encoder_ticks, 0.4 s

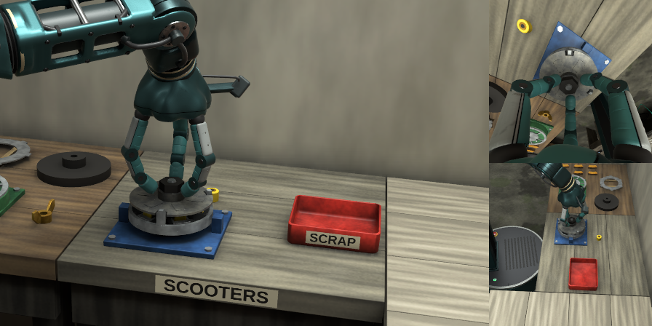R joints 64 25 72 32 -72 125, 343 -407 76, 0 0 -100, -98 21 0, 38, tips 0 -27 153, 24 14 153, -24 14 152. Torso joints 793. Base. Camera -639 -407 489, 93 -9 -37, -8 -100 5
2772,2327,2865,2412,1231,3467,38,0,-27,153,24,14,153,-24,14,152,793,0,0,2048

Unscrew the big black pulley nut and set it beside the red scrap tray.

2772,2331,2860,2416,1225,3456,32,0,-21,153,19,11,153,-20,12,152,793,0,0,2048
